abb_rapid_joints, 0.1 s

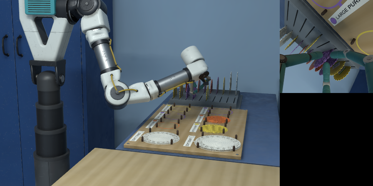R joints -20 18 70 103 -108 80 20, 336 -613 897, 79 2 -61, -17 97 -19, 18, tips 0 -15 199, 13 8 199, -13 8 200. Torso joints 386. Base. Camera -1578 -878 1300, 94 27 -22, 28 -96 0
MoveAbsJ [-20.4,18.4,69.9,102.8,-107.9,80.2,20.2], vmax, fine, tool0;
g_MoveTo 18.2;
Set_thumb [0.0,-15.4,199.1];
Set_index [13.4,8.2,199.0];
Set_middle [-13.3,7.8,199.9];
Set_torso [386.1];
Set_base [0.0,0.0,0.0];

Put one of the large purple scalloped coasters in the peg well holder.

MoveAbsJ [-14.8,17.4,64.5,105.7,-115.2,78.6,36.8], vmax, fine, tool0;
g_MoveTo 18.0;
Set_thumb [0.0,-15.5,199.1];
Set_index [13.5,8.1,198.9];
Set_middle [-13.9,8.0,199.1];
